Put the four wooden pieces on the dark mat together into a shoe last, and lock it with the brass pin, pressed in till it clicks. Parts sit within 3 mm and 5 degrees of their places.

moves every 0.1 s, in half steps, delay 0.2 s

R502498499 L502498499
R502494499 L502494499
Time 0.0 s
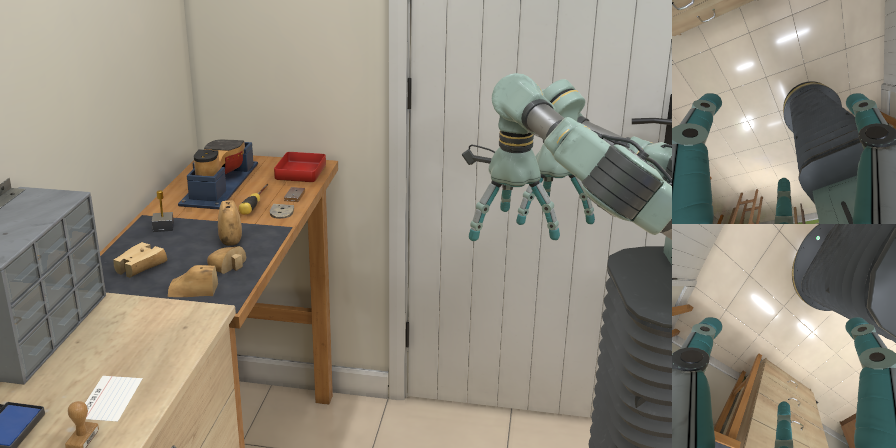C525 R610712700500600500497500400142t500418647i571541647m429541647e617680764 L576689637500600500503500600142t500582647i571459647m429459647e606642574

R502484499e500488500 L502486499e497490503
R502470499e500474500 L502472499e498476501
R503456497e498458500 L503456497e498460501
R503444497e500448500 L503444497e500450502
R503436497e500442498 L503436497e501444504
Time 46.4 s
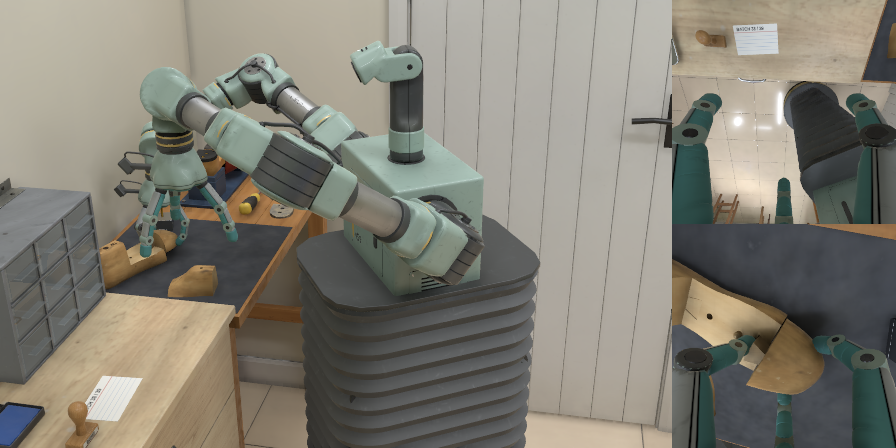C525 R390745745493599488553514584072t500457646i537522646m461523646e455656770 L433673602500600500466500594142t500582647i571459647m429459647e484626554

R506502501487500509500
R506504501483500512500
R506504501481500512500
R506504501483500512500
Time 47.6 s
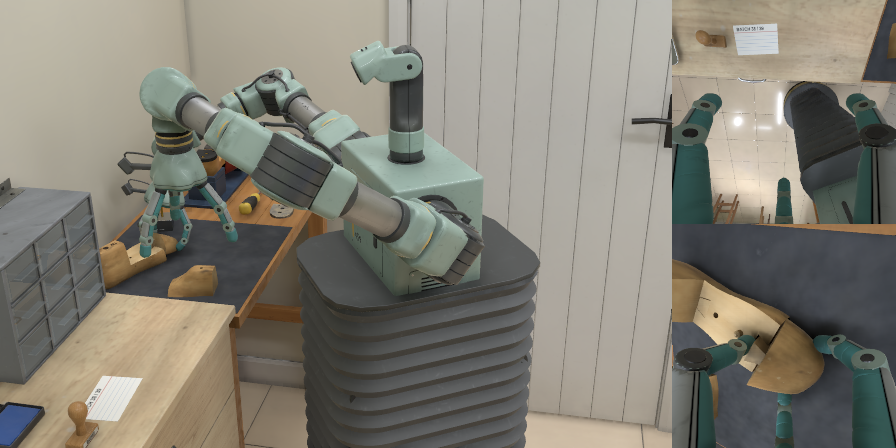C525 R390747746483595473550532580076t500455646i538523647m459524647e464667779 L433673602500600500466500594142t500582647i571459647m429459647e484626554

Rt500495500i505503500m496502500
Ri505502500m498501500
Rm499500500
hold
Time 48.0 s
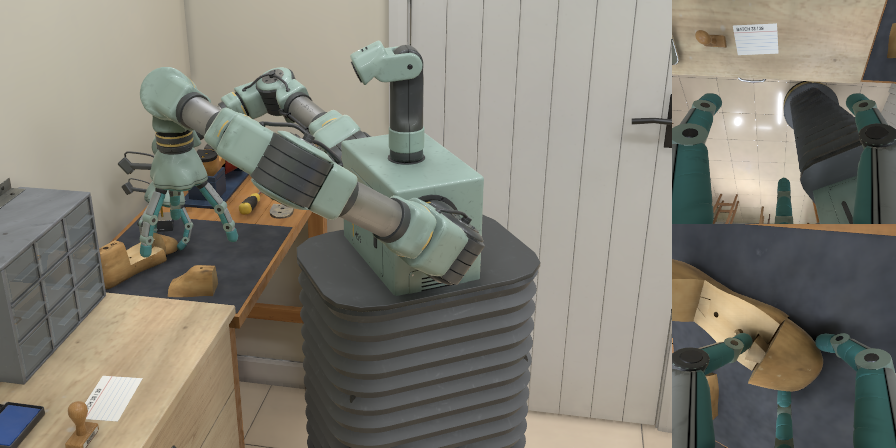C525 R390747746483595473550532580084t500450646i542526647m456526647e464667779 L433673602500600500466500594142t500582647i571459647m429459647e484626554

hold
hold
R506496500
R508494500
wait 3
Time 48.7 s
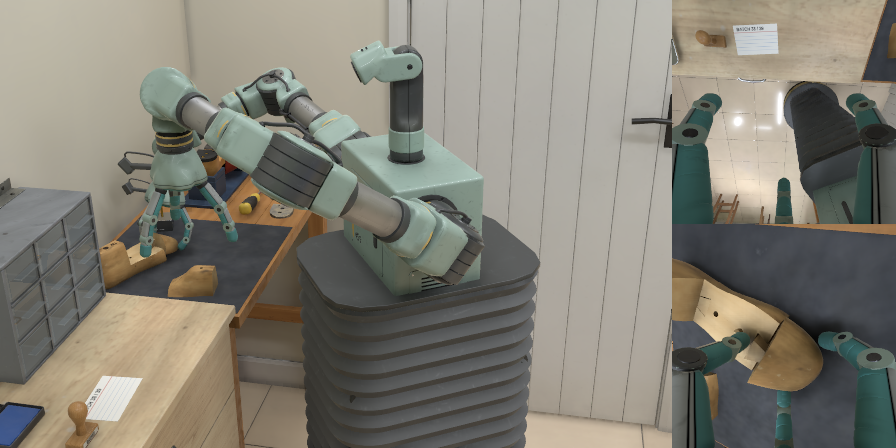C525 R390747746483595473550532580086t500449646i544526647m456525647e464667779 L433673602500600500466500594142t500582647i571459647m429459647e484626554

hold
R506486500498500501500
R506476501
R509468504500500500500
R510468509505500497500
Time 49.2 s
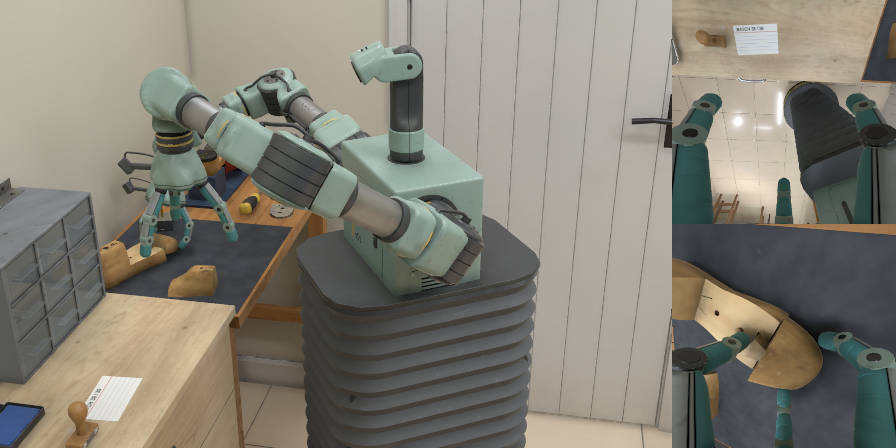C525 R390746746483595472550533580086t500449646i544526647m456525647e466667779 L433673602500600500466500594142t500582647i571459647m429459647e484626554

R513472514510500492500
R515478516515500489500
R515486516517500490500
R514496512515500491500
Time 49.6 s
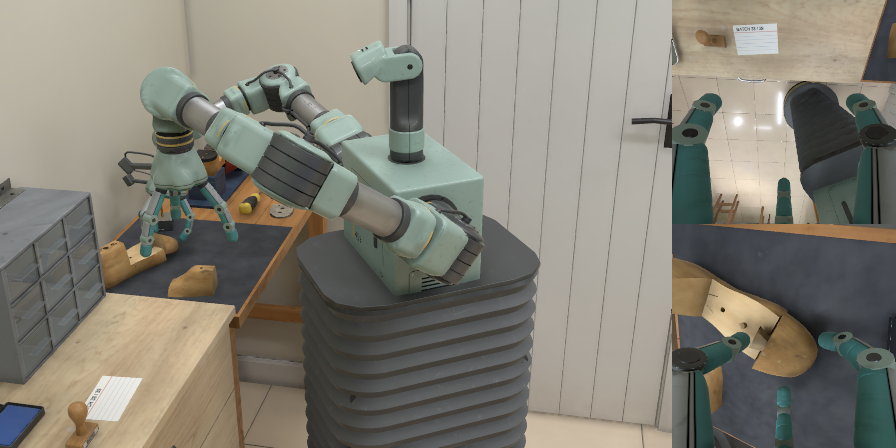C525 R391742748485596475551529581086t500449646i544526647m456525647e466665779 L433673602500600500466500594142t500582647i571459647m429459647e484626554

R509508504
R504516499
R501520494
R500520494t500500501
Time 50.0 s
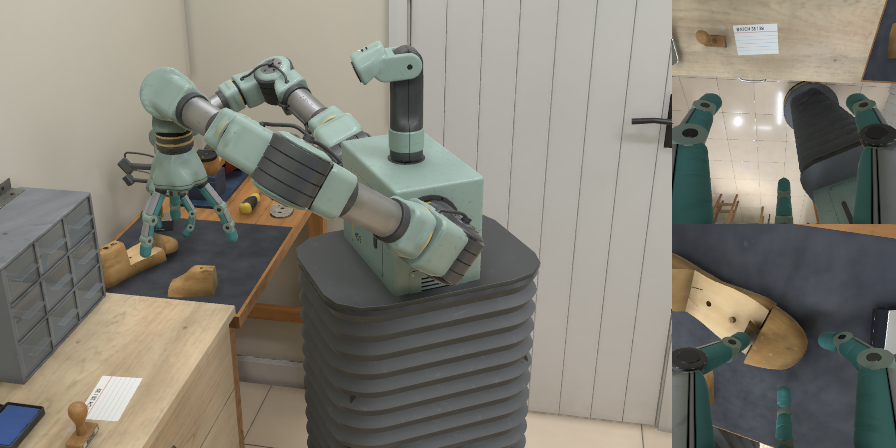C525 R393743750490598483552520583086t500449646i544526647m456525647e463660776 L433673602500600500466500594142t500582647i571459647m429459647e484626554

R501522496t500499501
R502522499
Rt500499501
hold
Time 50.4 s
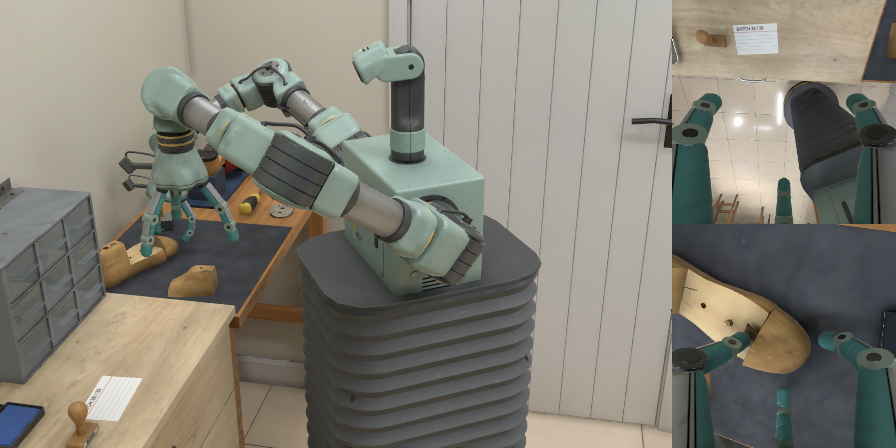C525 R392746749490598482552520583086t500449647i544526647m456525647e462661776 L433673602500600500466500594142t500582647i571459647m429459647e483626554

hold
R507484498t500496500i504502500m496502500
R507470496t500486499i511506500m489506500
R515452483502494499500t500476499i518510500m482510500
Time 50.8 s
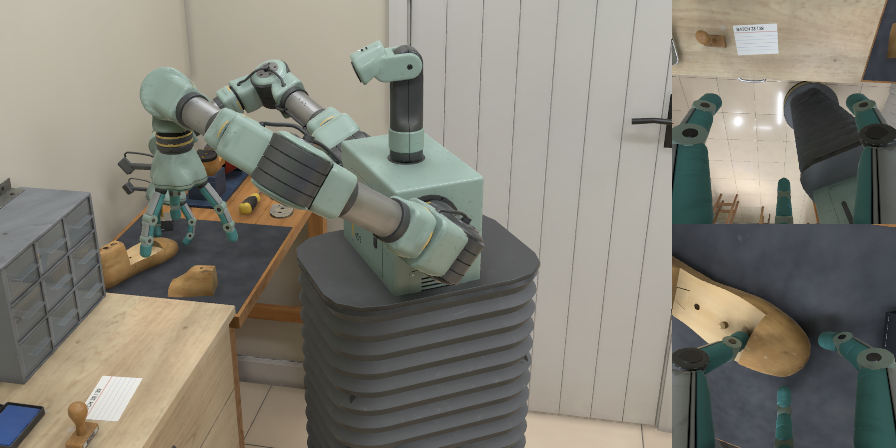C525 R392747749490598483552520583086t500448647i544526647m456525647e462661776 L433673602500600500466500594142t500582647i571459647m429459647e484626554

R530444464505488497500t500483499
R551452434509478496500t500492500
R572466409512472495500e501454486
R585478391514466493500t500501500e489454477
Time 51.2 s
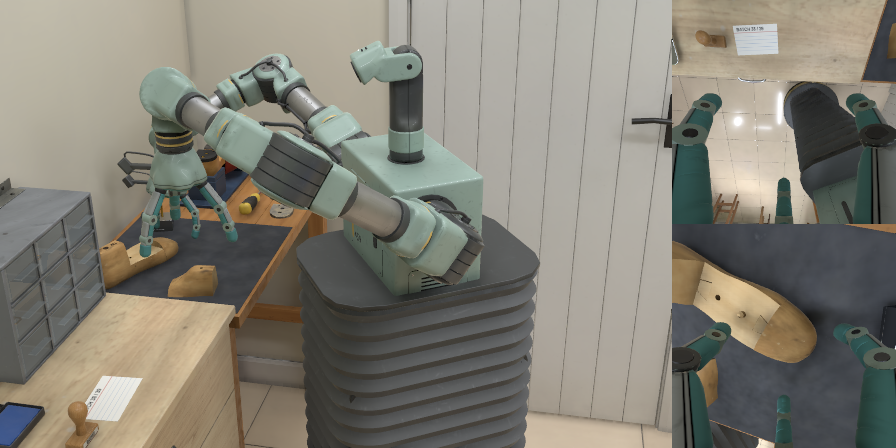C525 R395740746491598484549518585126t500427646i561535647m440535647e463658776 L433673602500600500466500594142t500582647i571459647m429459647e484626554

R590484386514464493500
R590486386516462496500
R590488388516462496500
R581490397513466497500
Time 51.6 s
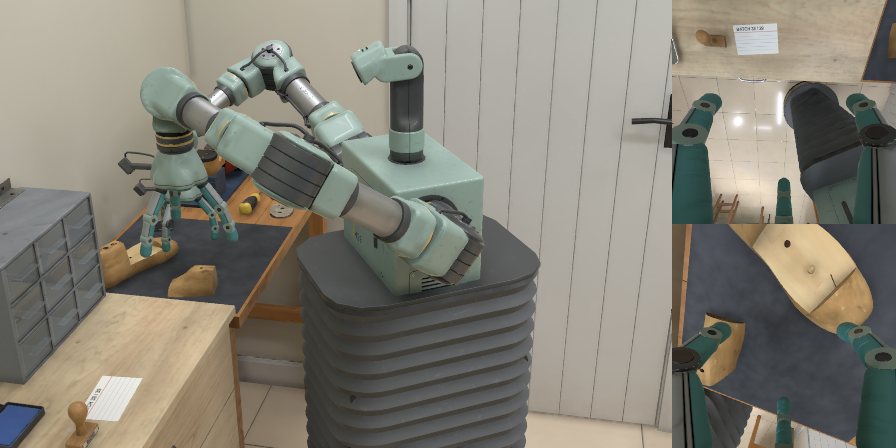C525 R409736728497600491532509594127t500428646i562536647m438536647e463649773 L433673602500600500466500594142t500582647i571459647m429459647e484626554

R571494413511472497500
R553500437507480498500
R535502459504486499500
R517502480
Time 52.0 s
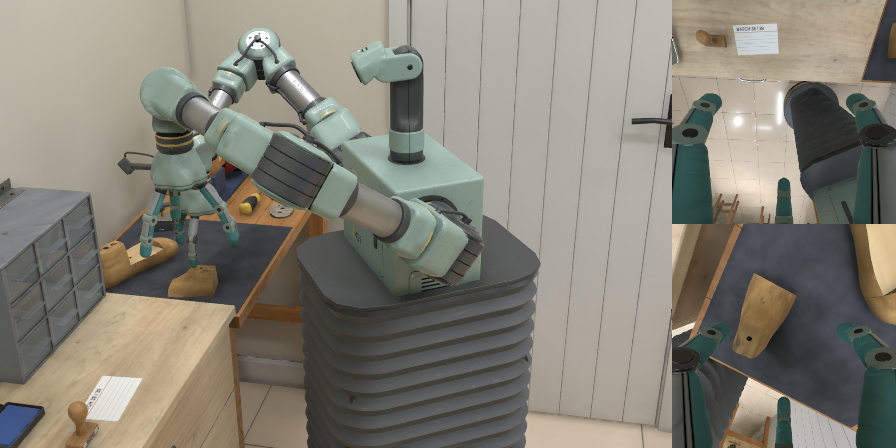C525 R422735711500600499513501599127t500428646i562536647m438536647e456640763 L433673602500600500466500594142t500582647i571459647m429459647e484626554

R508500492
R505498497
hold
hold
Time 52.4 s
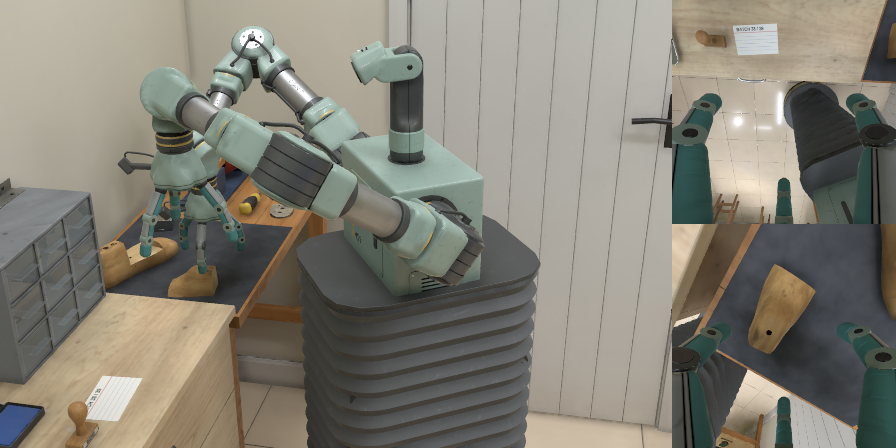C525 R425736708500600501508499600127t500428646i562536647m438536647e453638759 L433673602500600500466500594142t500582647i571459647m429459647e483626554

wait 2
R500498500
hold
R500498500
hold
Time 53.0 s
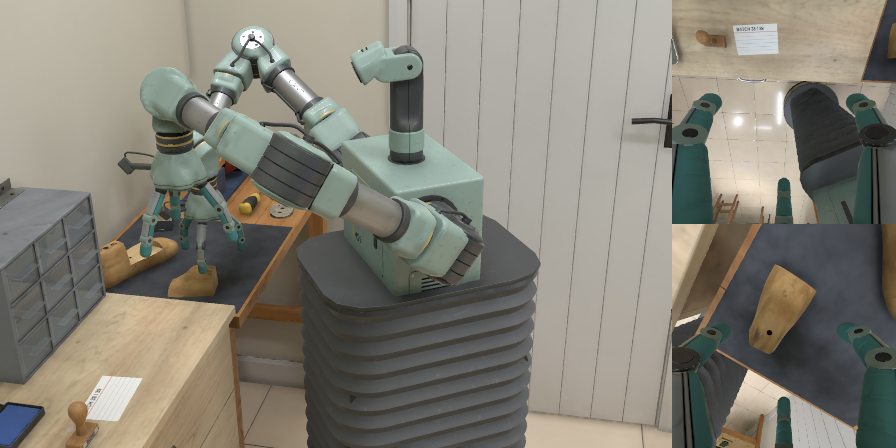C525 R425736708500600501508499600127t500428646i562536647m438536647e453638759 L433673602500600500466500594142t500582647i571459647m429459647e484626554

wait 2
R502512499
R502528499498500500500
R502554500
R502568500
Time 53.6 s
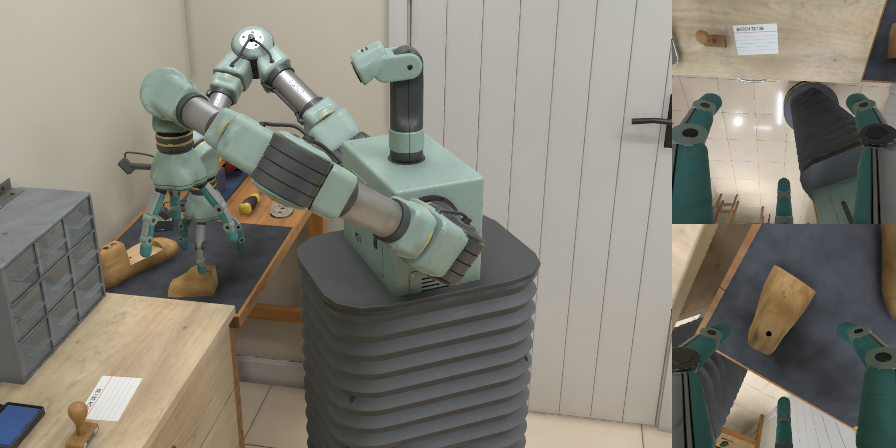C525 R425737708500600501508499600127t500428646i562536647m438536647e452639759 L433673602500600500466500594142t500582647i571459647m429459647e483626554

R502564500
R502548499t500505500i497498500m504498500
R502528499i496497500
R504514499t500505500i496498500m504498500
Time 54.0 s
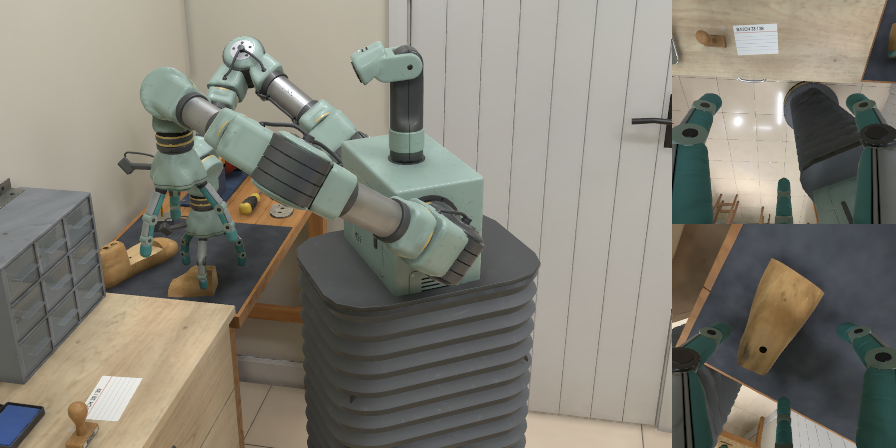C525 R425748708501600500508500600127t500428646i562536647m438536647e447645758 L433673602500600500466500594142t500582647i571459647m429459647e483626554

Ri496498500m504497500
Rt500502500i496498500m504497500
R502498499t500502500i496497500m504497500
Rt500503500i496497500m505498500
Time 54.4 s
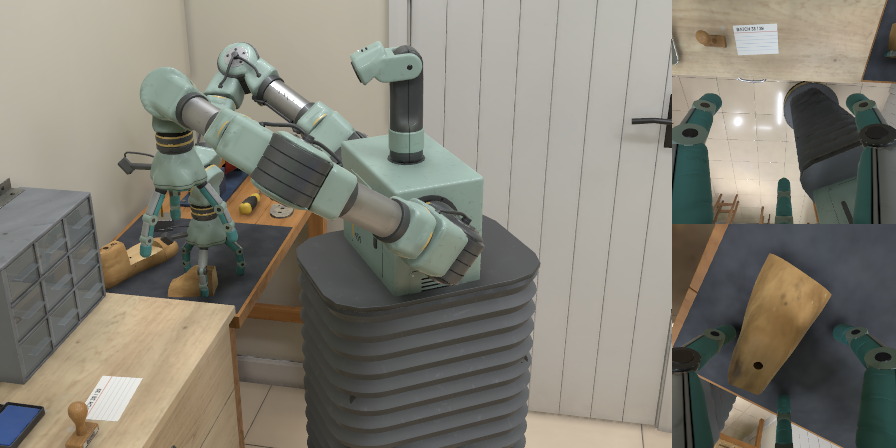C525 R425751708500600500508500600116t500434646i557533647m443533647e446646757 L433673602500600500466500594142t500582647i571459647m429459647e484626554

Rt500503500i496497500m505498500
Rt500503500i495498500m505498500
Rt500503500i495498500m505497500
Rt500504500i495498500m505497500
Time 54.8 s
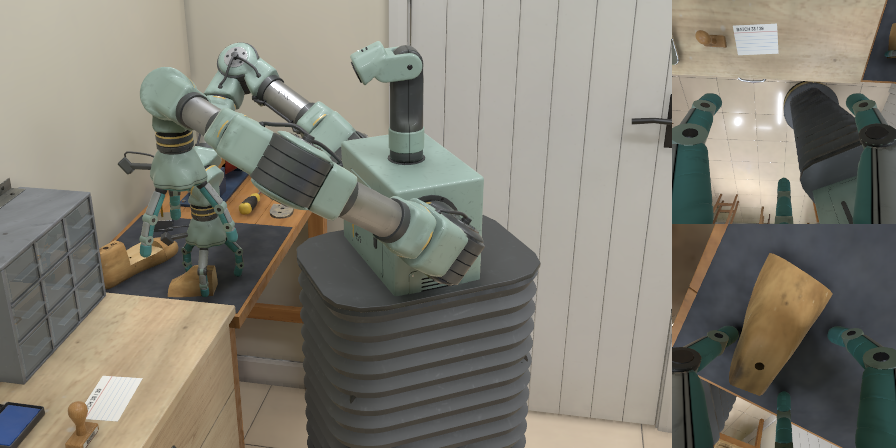C525 R425751708500600500508500600107t500437646i553530647m448530646e446646757 L433673602500600500466500594142t500582647i571459647m429459647e484626554

Rt500504500i495497500m505497500
Rt500504500i496497500m505497500
Rt500504500i496497500m504497500
Rt500505500i496497500m504497500
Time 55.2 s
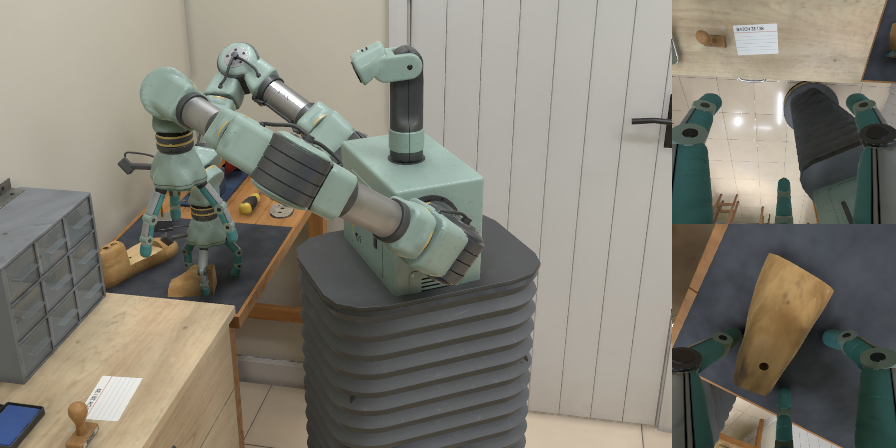C525 R425751708500600500508500600096t500440646i548528646m454527646e446646757 L433673602500600500466500594142t500582647i571459647m429459647e484626554

Rt500505500i495498500m504497500
Rt500500501i495498500m504498500
Rt500498500i496498500m504498500
Ri496497500m504498500
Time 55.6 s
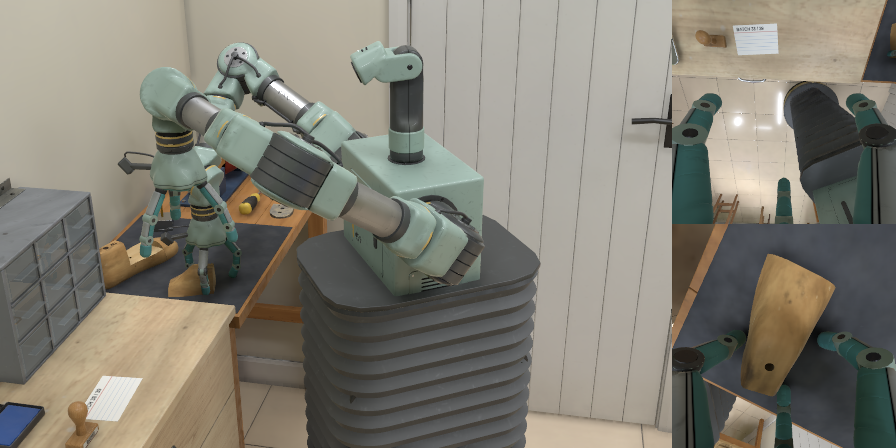C525 R425751708500600500508500600086t500445646i543525646m458524646e446646757 L433673602500600500466500594142t500582647i571459647m429459647e484626554

Rt500499500i496497500m504498500
Ri496497500m504498500
Ri496498500m504498500
Ri496498500m504498500
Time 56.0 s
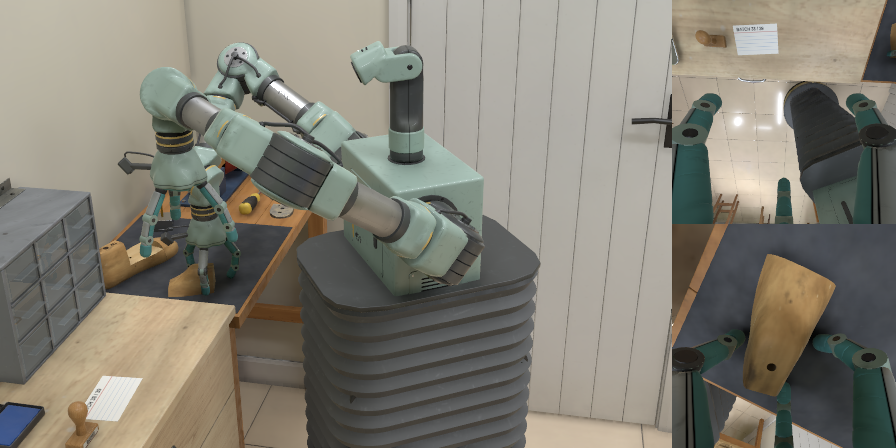C525 R425751708500600500508500600079t500443647i538522646m463521646e446646757 L433673602500600500466500594142t500582647i571459647m429459647e484626554

Rt500502500i511507500m488507500
R502494500t500493500i520511500m479512500
Rt500485500i526515500m473515500
R502492499t500485500
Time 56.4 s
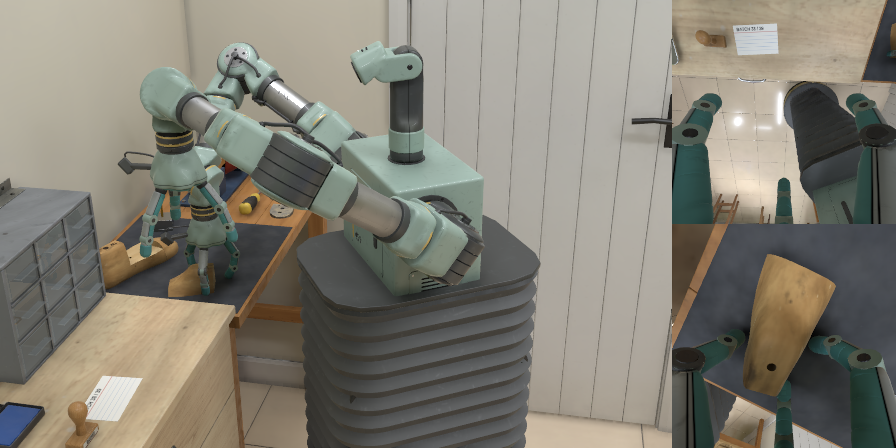C525 R425751708500600500508500600082t500444647i539523647m461523647e446646757 L433673602500600500466500594142t500582647i571459647m429459647e484626554

R502492499m490506499
R502484499
R502474499
R504458499
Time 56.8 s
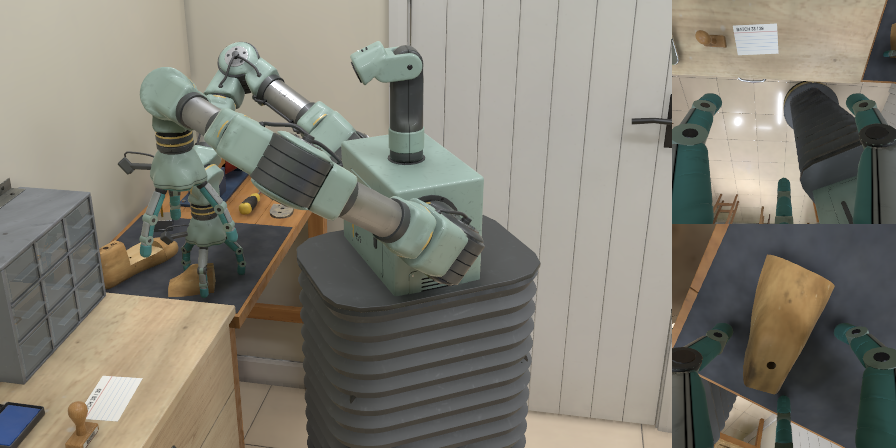C525 R425751708500600500508500600126t500429647i561535647m439535647e446646757 L433673602500600500466500594142t500582647i571459647m429459647e484626554

R504444499
R504434499
R502436499
R502448499
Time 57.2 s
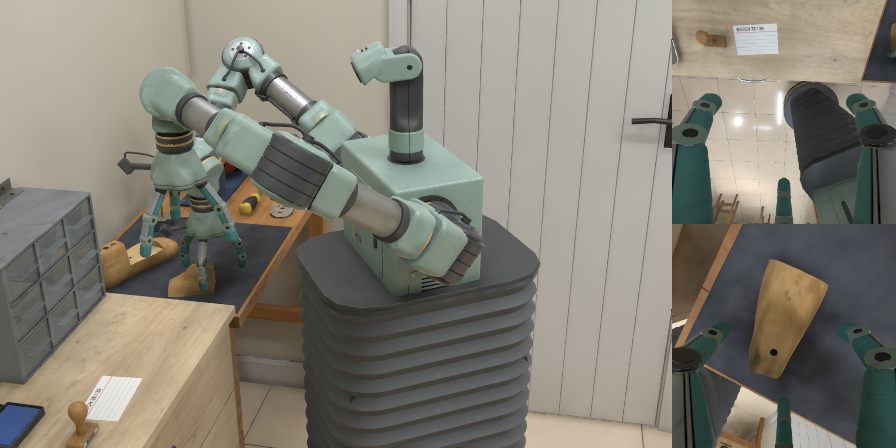C525 R425744708500600500508500600127t500428647i562536647m438536646e450641759 L433673602500600500466500594142t500582647i571459647m429459647e484626554

R502464499
R502480499
hold
hold
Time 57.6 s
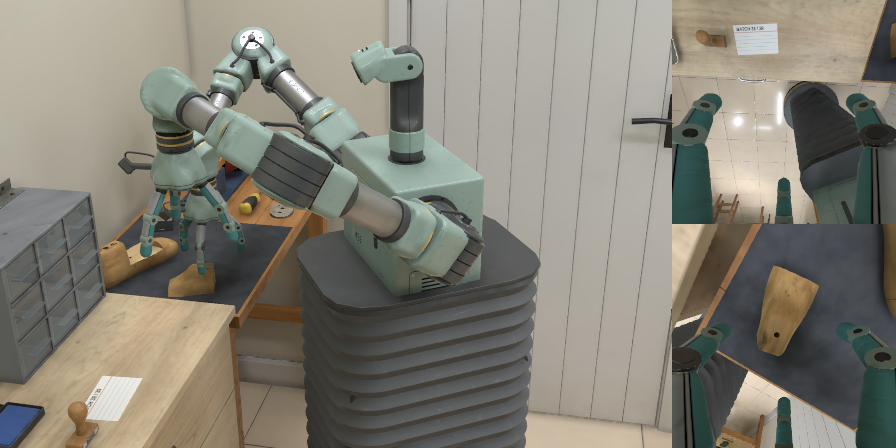C525 R425736708500600500508500600127t500428647i562536647m438536646e454637759 L433673602500600500466500594142t500582647i571459647m429459647e483626554

hold
R499502504500496500500
R496510507502488500500
R492528515502480500500
R492544517502474500500
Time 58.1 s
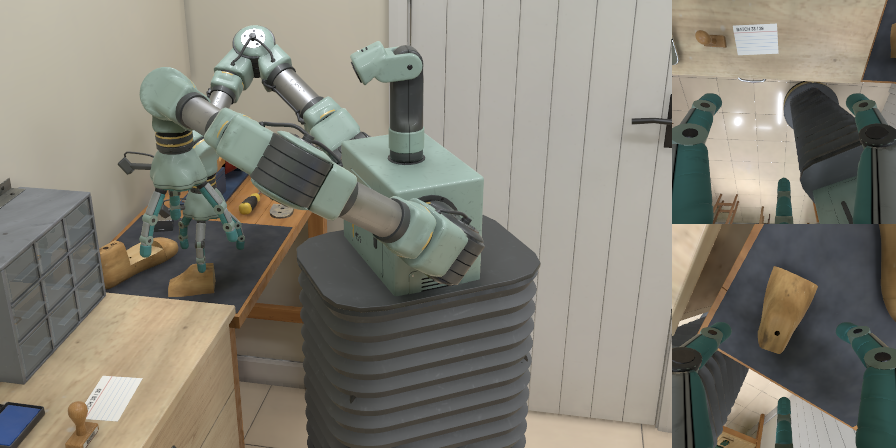C525 R425736708500600500507500600127t500428647i562536647m438536646e454638759 L433673602500600500466500594142t500582647i571459647m429459647e483626554

R495558513500480500500
R498562508
R501554502
R502538500t500505500i497498500m504498500
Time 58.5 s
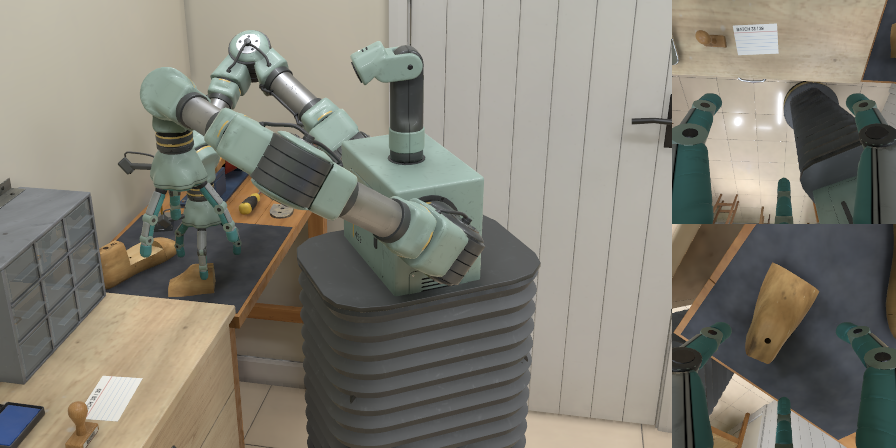C525 R423742710500600501495499600127t500428647i562536647m438536646e451641759 L433673602500600500466500594142t500582647i571459647m429459647e484626554

R502522499t500506500i496498500m505497500
R502510499i496498500
R502504499i496498500m505497500
Rt500501500i496498500m505497500
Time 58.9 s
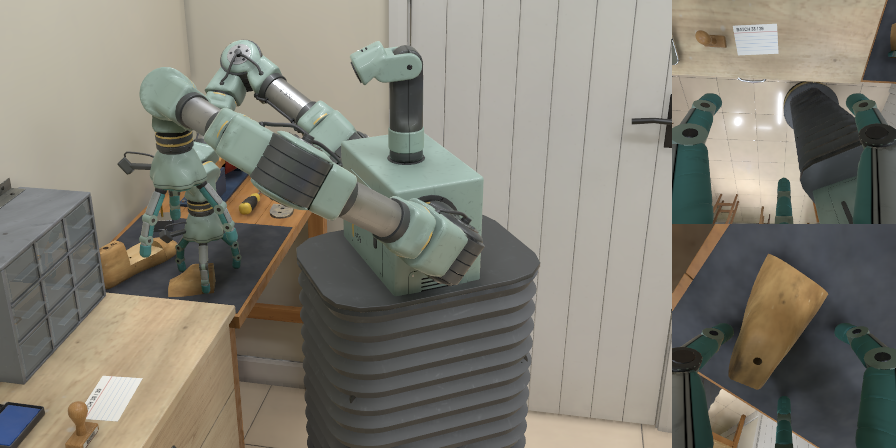C525 R423751711500600500494500600119t500433647i559534647m442534646e447646758 L433673602500600500466500594142t500582647i571459647m429459647e484626554

Rt500502500i496498500m505497500
Rt500503500i496498500m505497500
Rt500499500i496498500m505497500
Ri496497500m505497500
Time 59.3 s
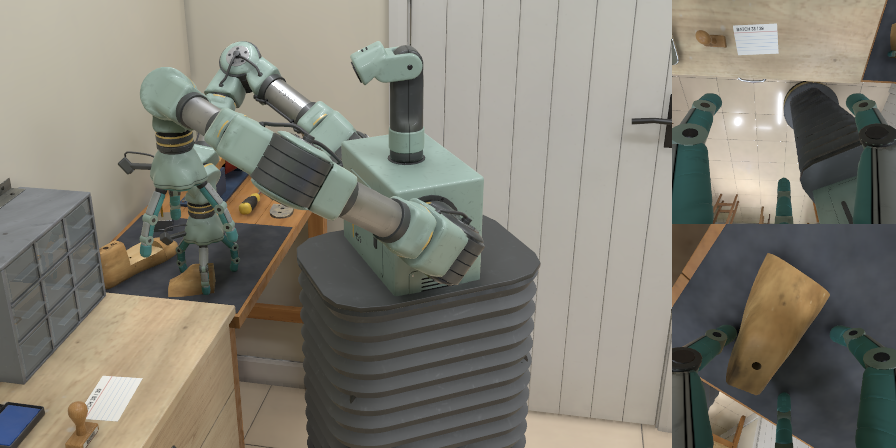C525 R423751711500600500494500600112t500434647i555532647m446531646e447646758 L433673602500600500466500594142t500582647i571459647m429459647e484626554

Ri496497500m505497500
Ri496497500m505497500
Ri496498500m505497500
Ri496498500m505497500
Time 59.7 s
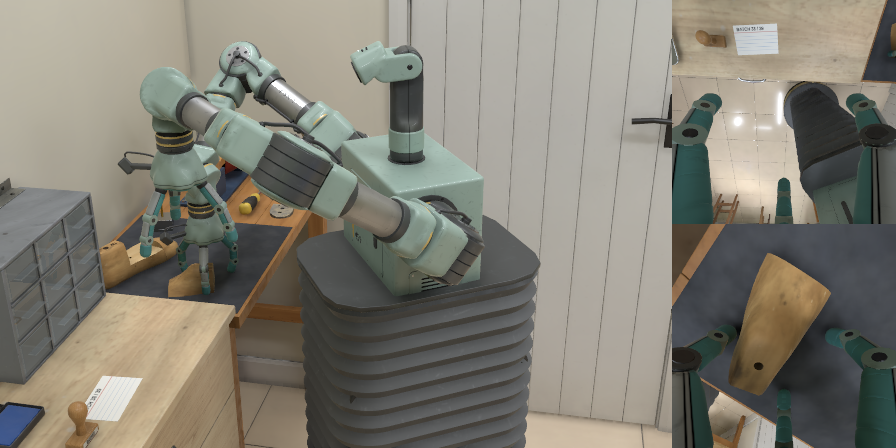C525 R423751711500600500494500600104t500433647i550529647m453527646e447646758 L433673602500600500466500594142t500582647i571459647m429459647e484626554

Ri496498500m504497500
Ri496498500m504497500
Ri496498500m504497500
Ri496498500m504498500
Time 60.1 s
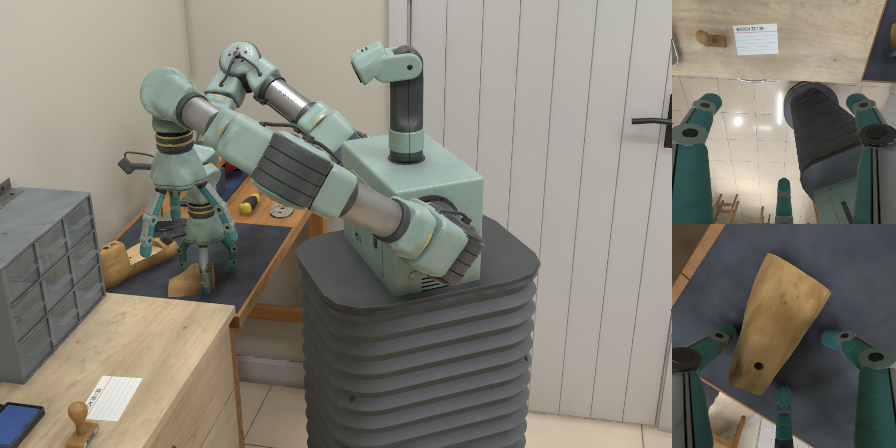C525 R423751711500600500494500600097t500433647i546527647m457525646e447646758 L433673602500600500466500594142t500582647i571459647m429459647e484626554

Ri496497500m504498500
Ri496497500m504498500
Ri496497500m504498500
Ri496498500m504498500
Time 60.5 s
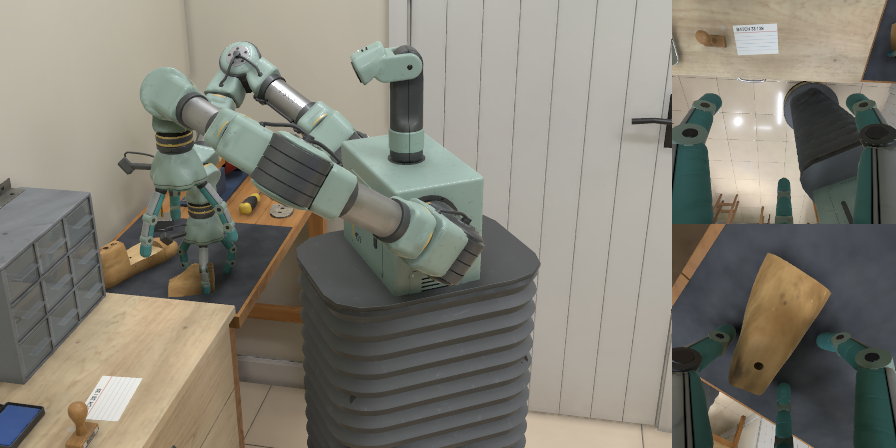C525 R423751711500600500494500600090t500433647i541524647m462522646e447646758 L433673602500600500466500594142t500582647i571459647m429459647e484626554

Ri495498500m504498500
Ri495498500m504498500
Ri496498500m504498500
Ri496497500m504498500
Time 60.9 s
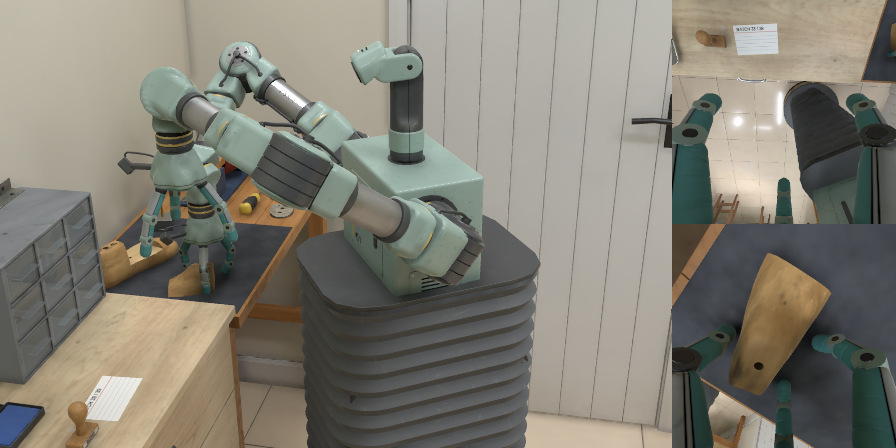C525 R423751711500600500494500600084t500433647i537521647m466520646e447646758 L433673602500600500466500594142t500582647i571459647m429459647e484626554

Ri496497500m504498500
Ri496497500m504498500
Ri495498500m504498500
Ri495498500m504498500
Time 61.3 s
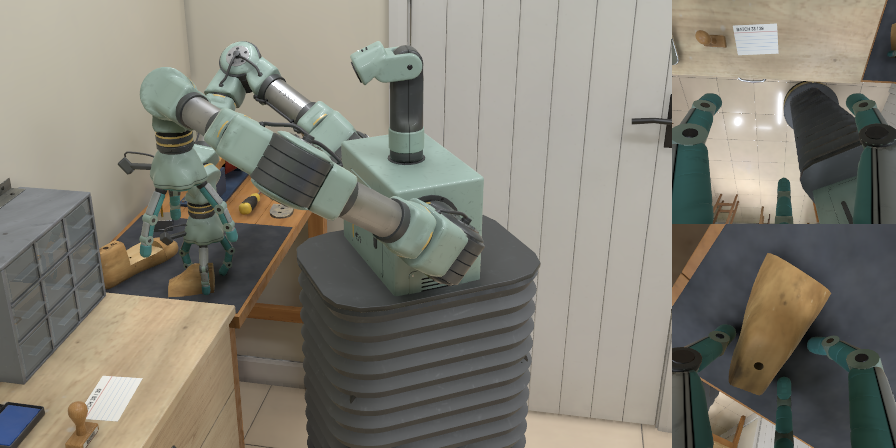C525 R423751711500600500494500600077t500433647i533519647m470517646e447646758 L433673602500600500466500594142t500582647i571459647m429459647e484626554

Ri495498500m504498500
Ri496497500m504498500
Ri496497500m504497500
Ri496497500m504497500
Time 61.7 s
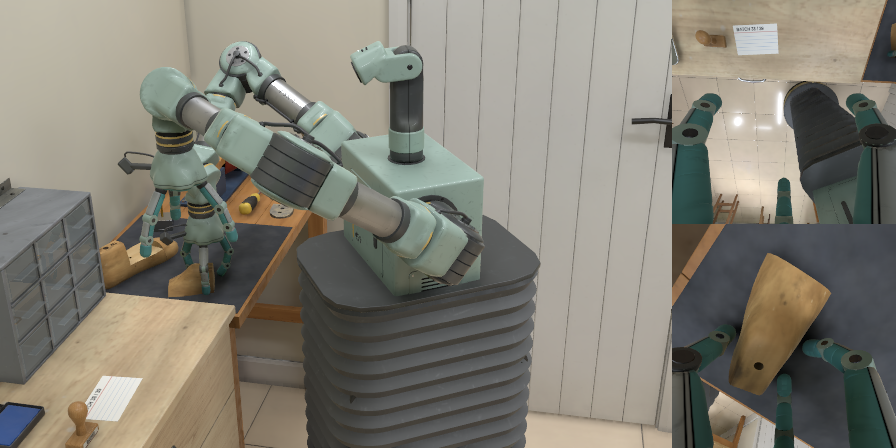C525 R423751711500600500494500600068t500433647i526516647m476515646e447646758 L433673602500600500466500594142t500582647i571459647m429459647e484626554

Ri495497500m504497500
Ri495498500m504498500
Ri495497500m504498500
Ri495497500m504498500
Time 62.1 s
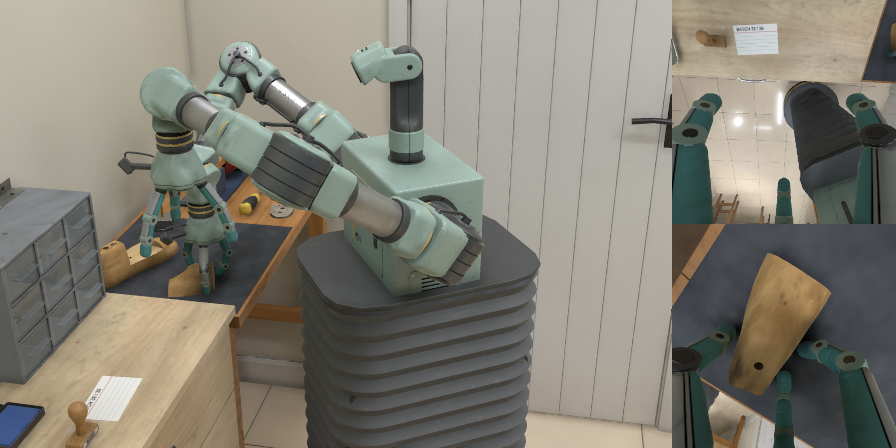C525 R423751711500600500494500600061t500433647i522512647m480511646e447646758 L433673602500600500466500594142t500582647i571459647m429459647e484626554

Ri495497500m504498500
Ri495497500m504498500
Ri495497500m504498500
Ri495497500m504497500
